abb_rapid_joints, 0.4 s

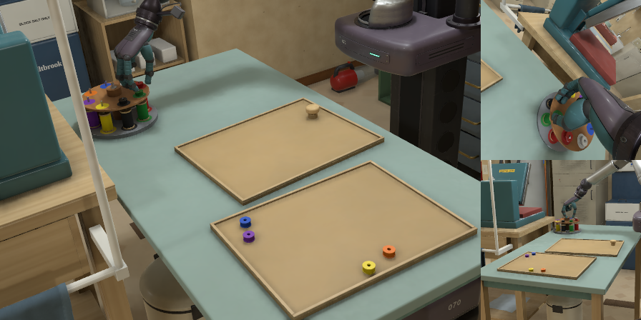R joints 57 56 41 79 -10 28 -44, 626 -244 905, 0 0 -100, 97 24 0, 29, tips 15 25 124, 24 69 125, 6 69 125, -10 41 60, -22 40 54. Torso joints 676. Base. Camera 1058 1156 1501, -38 -77 -51, -87 49 -10
MoveAbsJ [56.6,55.5,41.0,79.1,-9.7,27.9,-44.1], vmax, fine, tool0;
g_MoveTo 29.0;
Set_thumb [15.1,24.8,124.0];
Set_index [24.4,68.8,125.5];
Set_middle [6.3,68.8,125.1];
Set_ring [-10.1,41.2,60.1];
Set_little [-21.9,40.5,54.4];
Set_torso [676.1];
Set_base [0.0,0.0,0.0];

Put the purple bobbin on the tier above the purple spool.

MoveAbsJ [48.7,50.4,41.5,87.5,-9.9,23.6,-40.4], vmax, fine, tool0;
g_MoveTo 29.8;
Set_thumb [15.3,23.8,124.1];
Set_index [23.4,69.2,125.5];
Set_middle [6.3,69.1,125.0];
Set_ring [-10.1,40.2,65.1];
Set_little [-21.6,39.9,58.3];
Set_base [0.0,0.2,0.0];
